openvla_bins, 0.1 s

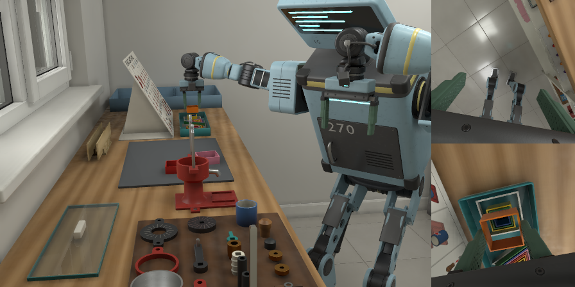R -108 -174 2082, 2 96 26, 100 -4 9, 53. L 331 -42 1130, 2 96 28, -78 -16 61, 110. Base. Camera 1328, -2 -96 -28

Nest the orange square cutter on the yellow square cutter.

128 129 129 128 128 128 111 128 128 128 128 128 128 255 128 128 128
